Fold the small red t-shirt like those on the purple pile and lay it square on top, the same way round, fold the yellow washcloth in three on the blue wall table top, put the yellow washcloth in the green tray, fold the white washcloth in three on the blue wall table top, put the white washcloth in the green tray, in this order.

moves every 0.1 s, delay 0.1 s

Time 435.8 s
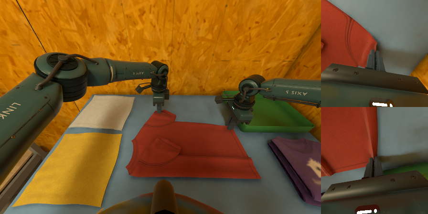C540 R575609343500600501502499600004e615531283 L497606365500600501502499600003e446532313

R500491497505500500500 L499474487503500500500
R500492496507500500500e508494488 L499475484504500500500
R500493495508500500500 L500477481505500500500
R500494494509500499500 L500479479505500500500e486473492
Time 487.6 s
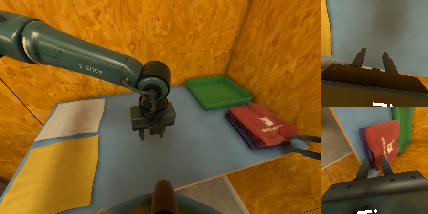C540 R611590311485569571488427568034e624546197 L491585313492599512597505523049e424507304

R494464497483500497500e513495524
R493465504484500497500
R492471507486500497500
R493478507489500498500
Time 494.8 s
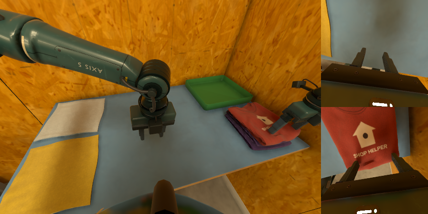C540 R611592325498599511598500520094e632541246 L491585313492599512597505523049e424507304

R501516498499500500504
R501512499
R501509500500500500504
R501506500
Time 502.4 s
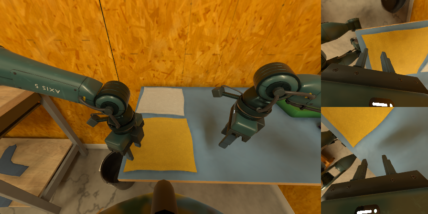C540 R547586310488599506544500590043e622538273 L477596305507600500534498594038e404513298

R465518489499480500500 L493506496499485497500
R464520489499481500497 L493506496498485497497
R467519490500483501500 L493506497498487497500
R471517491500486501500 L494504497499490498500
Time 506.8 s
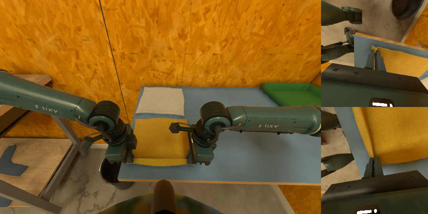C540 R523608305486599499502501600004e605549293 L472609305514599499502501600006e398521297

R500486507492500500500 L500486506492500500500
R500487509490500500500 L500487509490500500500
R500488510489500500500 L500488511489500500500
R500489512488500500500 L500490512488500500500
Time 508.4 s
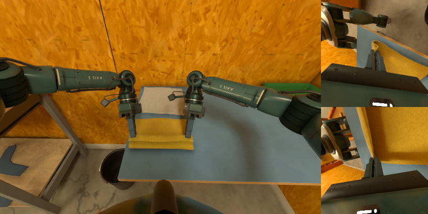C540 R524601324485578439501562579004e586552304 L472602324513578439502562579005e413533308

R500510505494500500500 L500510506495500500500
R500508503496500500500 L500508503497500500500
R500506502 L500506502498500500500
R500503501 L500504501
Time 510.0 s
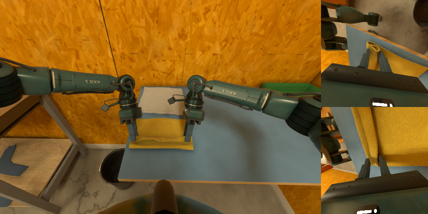C540 R524606325485588456502545589030e589552303 L472607326513588455501545589031e411532307

R500499500519500499514 L499499500519500499513
R500500500519500500500 L500499500519500499500
R500500500519500500507 L500499500519500500507
R501501500518500500500 L500500500518500500500
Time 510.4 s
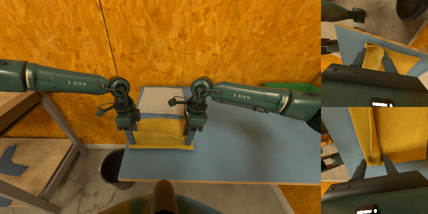C540 R524606325486597481502519598053e596548299 L472606326514597481502519598052e404525303

R500501501517500500500 L500501500518500500500
R500502501516500500500 L500503501516500500500
R500502501514500500500 L500503501514500500500e498490496
R500502500508500500500 L500502501508500499500
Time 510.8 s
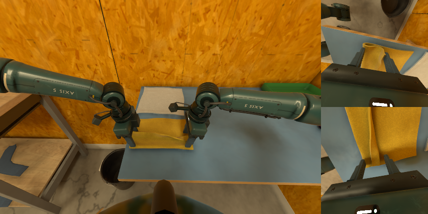C540 R524606325486599506502495600054e601546296 L472607326514599505502494600054e401520300

R500501500503500500500
L500500500500500500500
L500500500
R500500500500500500497 L500499500500500500497
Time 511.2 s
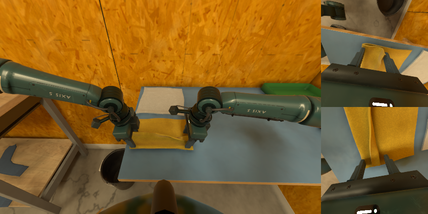C540 R524607325486598511502490599054e603547295 L472608326514598510502489599054e401519299

R500498503501500500497 L500498503501500500500
R500497506502500500495 L500497506502500500496
R500498511502500500500 L500498511502500500500
R500501515502500500496 L500501515502500500496
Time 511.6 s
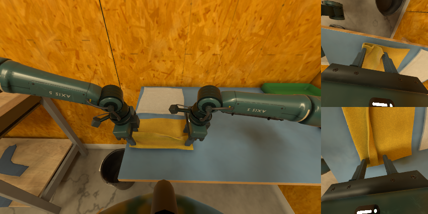C540 R524606327486598512502488599048e602546295 L472607327514598512502488599048e401519299

R500502519 L501503518
R501502520501500500496 L501502520501500500496
R501502520499500500500 L500501520500500500500
R500502520498500500494 L500501520498500500493
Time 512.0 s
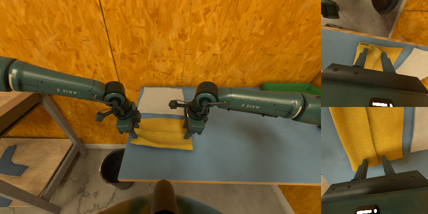C540 R524607335486598514502486599040e601547296 L473607335514598513502486599040e402520300

R500501520498500500500 L500501520
R500499519498500500500 L501500520498500500500
R500496517497500500500 L501497518497500500500
R501493518496500500500 L501492518495500500500
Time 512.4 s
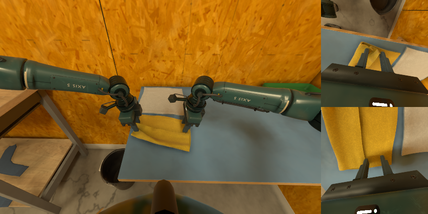C540 R524607343486599510502490599034e597547299 L473608343514598510502490599033e405523303

R501490518495500500500 L499489517494500500500
R500487519494500500500 L499488517494500500500e511499505
R499489515495500500500 L499490514496500500500
R499493511497500500500 L499493511497500500500
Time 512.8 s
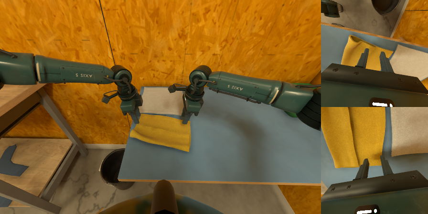C540 R524602350486599502502498600034e592546302 L473603350514599502502498600033e409524305

R500497505 L500496505
R500499502499500500500
hold
L500500500
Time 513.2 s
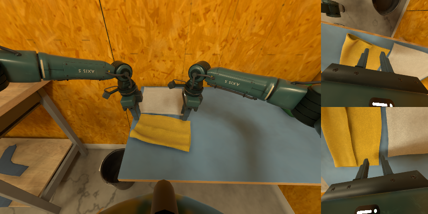C540 R524601352486599500502500600034e589545303 L472602352514599500502500600033e411524306

R501501500500501500500 L500500499500501500500
R502505499500504500500 L500499493500503500500
R504509498500507500500 L501497485500506500500
R505513496501510500500e508502496 L502497479500509500500
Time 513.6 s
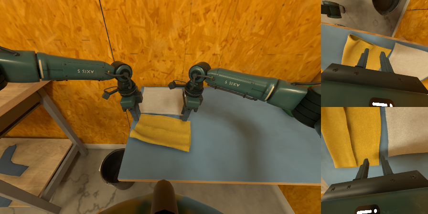C540 R524603352486599500505501600034e589545303 L473601350514599499505500600033e410523305

R505514496501511500500 L503500478500511500500
R505514497500510500500 L502505482500511500500
R504512498500508500500 L500509488500509500500
R502510498500505500500 L499514494500505500500
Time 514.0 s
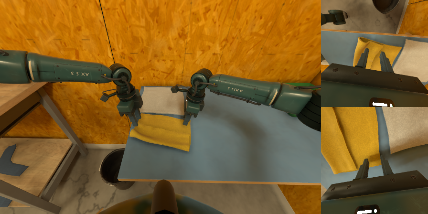C540 R526607351486599503520500598034e592546302 L473601343514599498520499598033e407522303

R501507499 L500516498
R500504500 L500514499
R500503500 L500510498
L499507496
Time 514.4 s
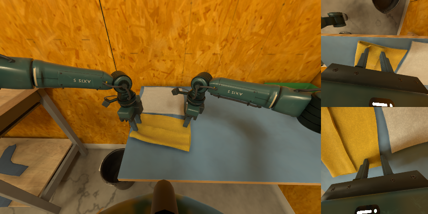C540 R527610351486599503523500597034e593547301 L473607341514599497522499597033e407525304

L499505495
L498502494
L498501493
L498500493e499496499
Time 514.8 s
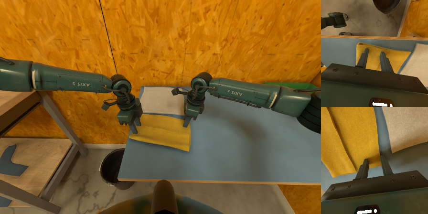C540 R527610351486599503523500597034e593548301 L473609339514599497522499597033e406526304

L498500493
L499500494
L499501494
L499500497
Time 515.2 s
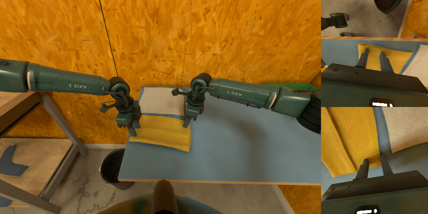C540 R527610351486599503523500597034e593548302 L472609336514599497522499597033e405525303

hold
hold
hold
L500497500
L500493501
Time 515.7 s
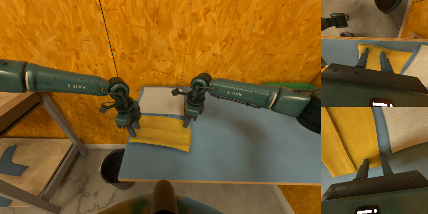C540 R527610351486599503523500597034e593548301 L472609336514599497522499597033e404525303

L501488503
L501486506
L503487514500499500500
L504491521499498500500
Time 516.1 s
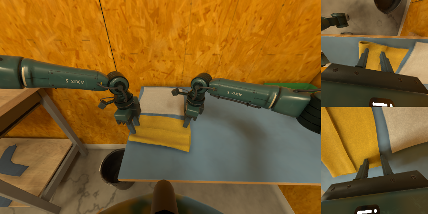C540 R527610351486599503523500597034e593548302 L472604337514599497522499598033e404523302

L506495525499498500500
L506497525500498500500
L507499525
L508503524500498500500
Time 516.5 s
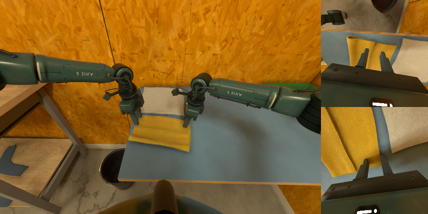C540 R527610351486599503523500597034e593548301 L474602347514599497519500598033e409524305

L509509522500498500500
L508514519501498500500
L505517512
L502517506
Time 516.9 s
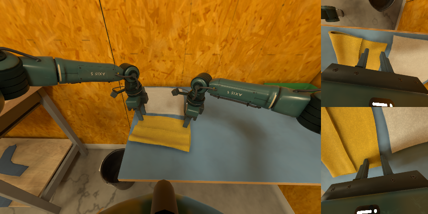C540 R527610351486599503523500597034e593548301 L478606356514599498517500599033e416528309

L500514502e504504502
L500510501
L500505500
hold
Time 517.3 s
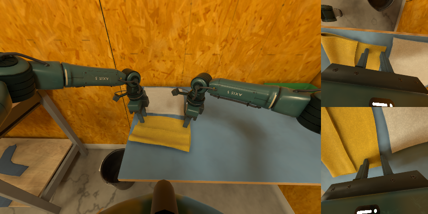C540 R527610351486599503523500597034e593548302 L478611357514599498517499599033e418530310

hold
R500502499500500500494 L500502499499500500495
R499502497500500500490 L499502497499500500490
R499502496500500500490 L499502496
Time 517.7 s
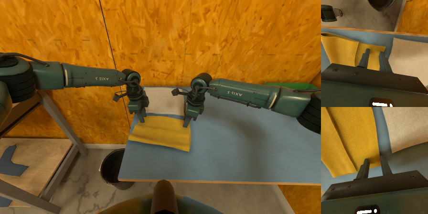C540 R527610350486599503523500597027e593548302 L478611357514599498517500599024e418531310

R499502496499500500490 L499502496500500500492
R500503496 L499502496
R500502497500500500493 L499502496500500501493
R500502496500500500493 L499502496500500501493
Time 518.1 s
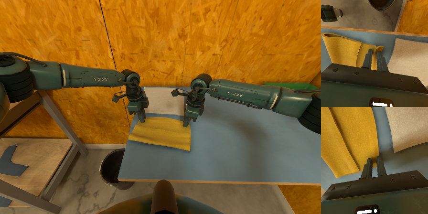C540 R526610349486599503523500597010e593548301 L478611355514599498517500599011e417530309

R499503496 L499502496
R499503497 L498502497500500500495
R500502497
L499502498
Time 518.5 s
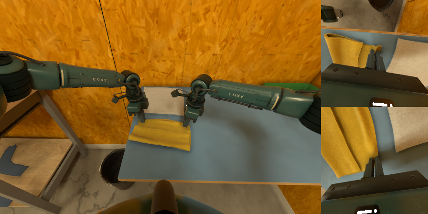C540 R526610348486599504523500597005e594548301 L478611354514599499517499599004e416530309

hold
hold
hold
R500498499500498499500 L499498499499501500500
R500494499500496499500 L499494499499502500500
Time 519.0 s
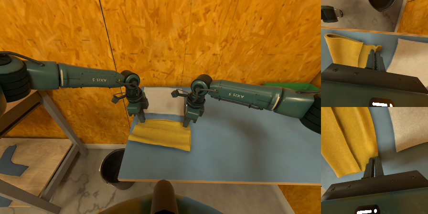C540 R526610347486599503523500597005e594548301 L478611354514599498517499599004e416530309

R499491497501497499495 L499490498502502500500
R499489496504499500500 L499488497504501499500
R499488495506500499500 L499489495506500499500
R499490495506500499500 L499490495506500499500
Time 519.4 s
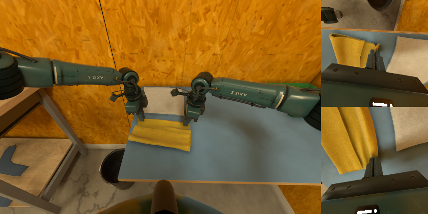C540 R526606346487599507519496598002e595546300 L477607352515599501519496598004e414527308

R500494496504500499500 L499494497504500499500
R500498498
hold
hold
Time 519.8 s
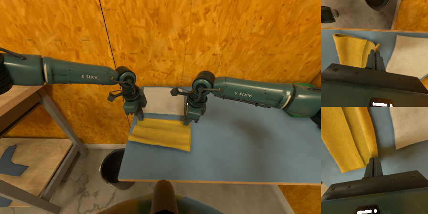C540 R525604345488599511519491598002e597544299 L477605351516599506519491598004e411525306

hold
R500498498502500500500 L500498498503500500500
R499496496505500499500 L500496496505500500500
R499493493508500498500 L498493494508500499500
R498492491509500498500 L498492492510500498500
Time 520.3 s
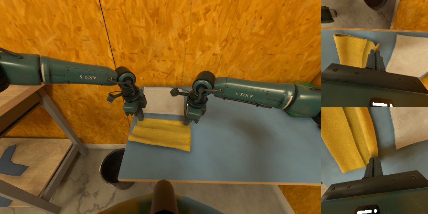C540 R525603344488598514519488597002e597544299 L477604351516598509519488597004e410524305

R498493490511500498500 L498493491511500498500
R498494489512500498500 L498494491512500498500
R498496489512500497500 L498496491512500498500
R498497490512500497500 L498498491512500497500e490491491
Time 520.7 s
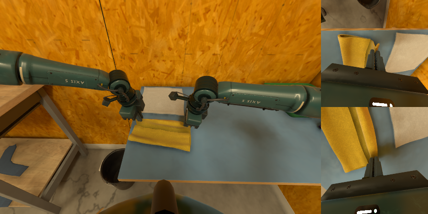C540 R524601340491595529519473594002e600542297 L476601347518595524519473594004e405519301

R498499490512500497500 L497500491512500497500e491494492
R499500490512500498500 L498500491512500498500e489499493
R498502490512500498500 L498501491512500498500e490506495
R498502490512500497500 L498502492512500498500e490509496
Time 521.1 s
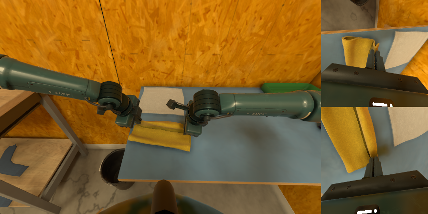C540 R524600336494589545518457588002e601542297 L475601343522589540517456588004e400517298

R498504490512500497500 L498504492512500498500
R498505491512500497500 L498505493512500498500
R499508492511500498500 L499508493512500498500e487526498
R498509492510500498500 L499509494511500498500e488531498
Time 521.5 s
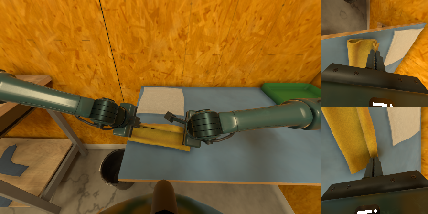C540 R523601331498580559516442580002e599545298 L475602340525581554516442580004e396522297

R499509494508500498500 L499509496508500498500e491526498
R499506497505500499500 L499507498506500499500
R500504499
R500502500501500500500
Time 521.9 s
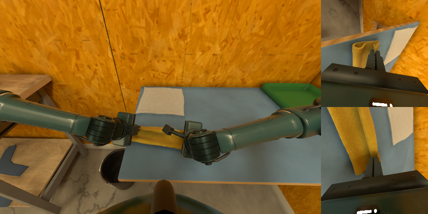C540 R522605329499573568514433572002e596549299 L474606338527573563514432572004e392533296

L500500500
hold
R500500500499500500510 L500500499499500500510
R500500499495500501500 L500500499495500501508
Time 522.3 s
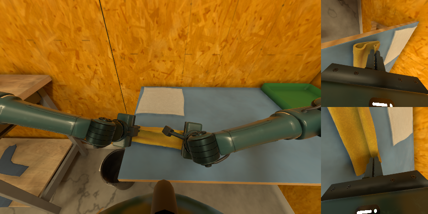C540 R522605329499572569514432572002e596549299 L474606338527572564514432572004e392533296

R500501499491500501519 L500501499491500502517
R501500499486500502500 L500500499486500503500
R500499499483500503515 L499499499483500503520
R500498500481500504500 L500497500481500503500
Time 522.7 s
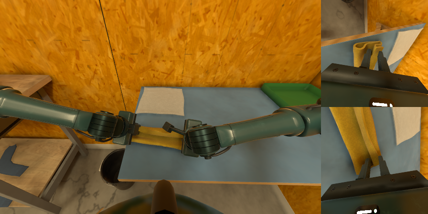C540 R522606329498580559515441580024e598547298 L474606337524580554516442580025e394529297

R500498500480500504513 L500497500481500503513e515477504
R500498500481500504500 L500498500481500504500
R500498499481500504507e502494499 L500499499481500504507
R500499500481500504500 L501499499480500503500
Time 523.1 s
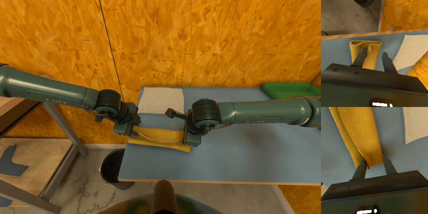C540 R522604329493593536518466592046e600544297 L474605337520593531518465592046e399520298

R499499500481500504500 L501499499480500503500
R500501499481500504500 L501500500481500504500
R500500499482500504500 L500501499482500504500
R500501499484500503500 L500500498484500503500
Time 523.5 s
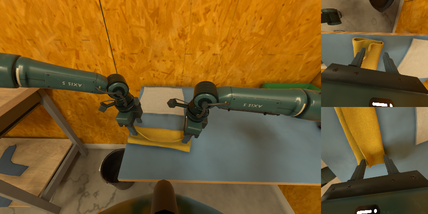C540 R522604328488599509519493598052e600544297 L474605337515599504519493598052e405521302

R499501498487500503503 L500501498487500502503
R499501498492500502500 L501501498492500501500
hold
hold
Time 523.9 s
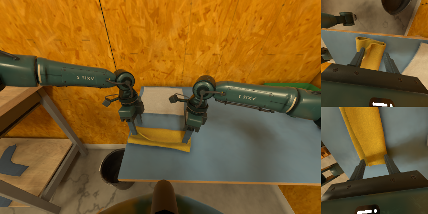C540 R522604328483598491519512597055e598546298 L474605337512598486519512597055e409524305

hold
hold
hold
R500497500501500499500 L498499495499500500500
R500494499502500499500 L497498489498500501500
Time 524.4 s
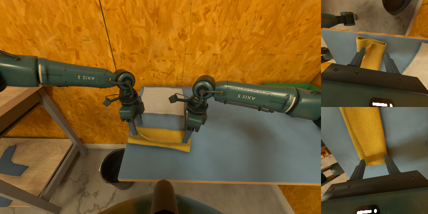C540 R522604328484598491519513597055e598546298 L474605336512598485519512597055e409524305

R500491499503500499500 L496499484498500501500
R501489500503500500500 L496500482498500501497e494495496
R500489501503500500500 L496501480e493494495
R500490501504500499500 L496500479
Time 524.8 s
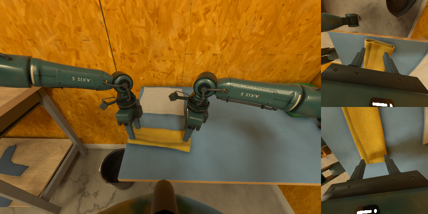C540 R522600328484599494519508598055e599544298 L473605330510598483519515597052e407523304

R500491501504500499500 L496499479
R499492501503500499500 L496496482500500500497
R495495502 L494492488501499499500
R490497503501499498497 L490487495502497499497
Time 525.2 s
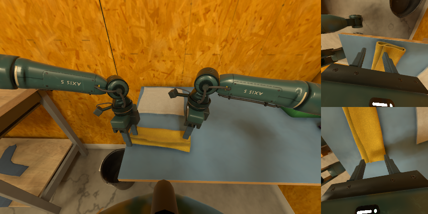C540 R522597328486599499519503598055e599542298 L471604322511598483519515597049e403521301

R483498504502498496500 L483480500503495499500
R478498504502498495500 L477475501504493500497
R475499504501498495500 L471475502505493500500
R475500503500498496500 L468480503505494500496e472493472
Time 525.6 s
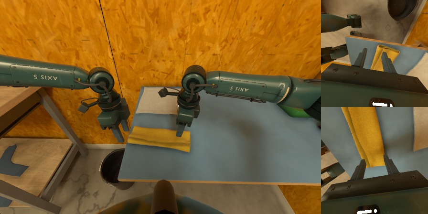C540 R515596330491600501517501599052e592540302 L463595322513599489511509599043e395518294

R475501503500499497500 L466484505504495499500e474497472
R474501503500499497500 L465486507504497500497
R475502503500499496500 L465489509503498500500
R476502503500499496500e470496508 L465492510503498500500
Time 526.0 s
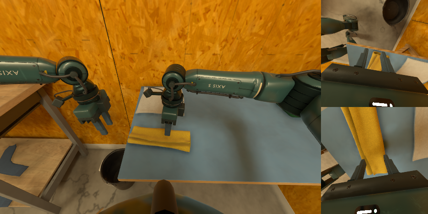C540 R504596331496600500515500599052e580539307 L449588324514599497505503600036e384516283

R480503502500499498500e475497506 L470495509502498500500
R485503501500499499500 L479497507502499500500
R493502501 L490499504
L496500502
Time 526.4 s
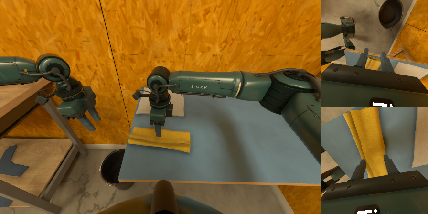C540 R496599332500600500514500599052e569539310 L438587327515599500503500600036e378519276

R500500500500500500500
hold
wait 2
R500505500
R500511500
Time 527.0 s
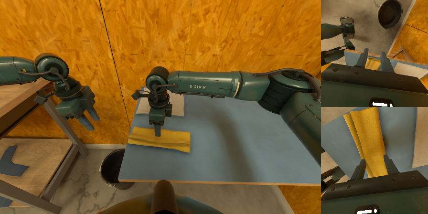C540 R496599332500600500514500599052e569540310 L438587327514599500503500600036e377520275

R500516500
R500518500
R500517500
R500515500
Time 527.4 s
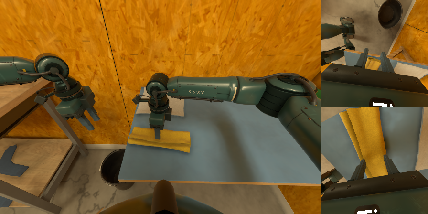C540 R496604332500600500514500599052e568543310 L438587327514599500503500600036e377520275

R500511500
R500508500
R500505500500500500497
R500503500500500500496
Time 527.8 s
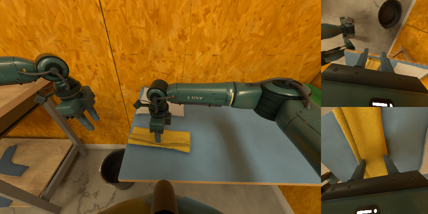C540 R496609332500600500514500599052e568545310 L438587327514599500503500600036e377520275

hold
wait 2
R500502500
R500502500500500500496
hold
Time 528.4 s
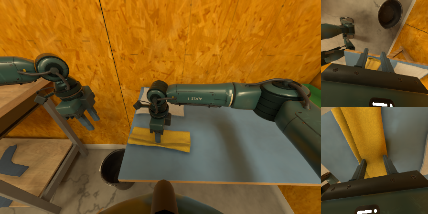C540 R496610332500600500514500599048e568545310 L438587328514599500503500600036e377520275

R500502500500500500493
hold
hold
hold
R500501500500500500494
